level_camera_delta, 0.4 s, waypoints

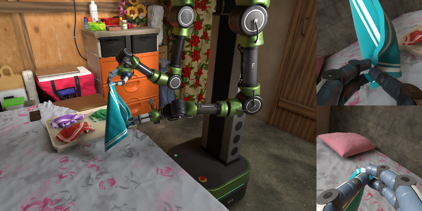R -222 328 983, -42 22 -88, -85 -42 31, 0, tips 0 -6 145, 12 3 147, -12 4 147. L -129 511 938, -96 16 -24, -13 51 85, 0, tips 0 7 145, 12 -4 147, -12 -2 147. Base. Camera 1192, 0 41 91, 100 0 0

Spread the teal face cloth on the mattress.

R509510509488508463500t500528482i500476487m500476487 L521487480482504489500t500472483i500523487m500523486 B500500500
